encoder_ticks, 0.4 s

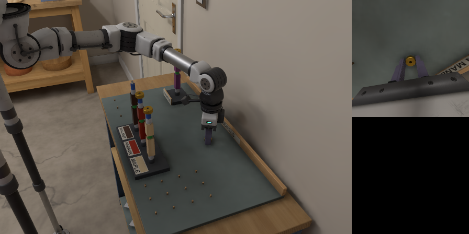R joints -21 83 96 86 97 83 143, 766 -218 27, 0 0 -100, 48 87 0, 28. Torso joints 664. Base. Camera 390 -927 685, 28 76 -58, 94 -34 0
1812,2987,3138,3022,3152,2997,3679,28,664,0,0,2048

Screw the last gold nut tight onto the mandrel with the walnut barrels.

1811,2993,3134,3026,3147,3003,3677,0,664,0,0,2048
